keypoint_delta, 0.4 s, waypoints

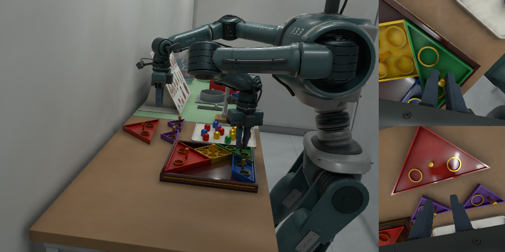R -84 394 1424, 0 100 0, 12 0 99, 28. L 211 462 1219, 0 100 1, 96 -1 28, 12. Base. Camera 517, 2 32 95, 100 -8 0

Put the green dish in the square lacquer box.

R500500500 L500507500489500497512500503
